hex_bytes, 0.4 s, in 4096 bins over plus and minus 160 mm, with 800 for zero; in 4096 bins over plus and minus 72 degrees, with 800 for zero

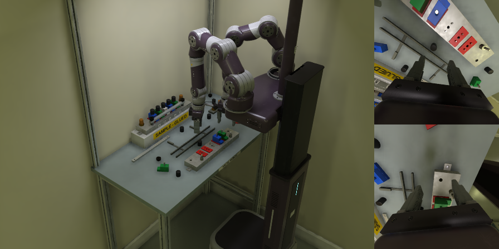R 213 1295 1942, 1 100 -1, 93 -1 -38, 72. L 53 1260 1835, 0 100 0, -19 0 -98, 56. Base. Camera 1382, 0 56 83, 100 0 0

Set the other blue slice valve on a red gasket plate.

C8F8DF9188047F87373AC7633248D9800800800678800800800
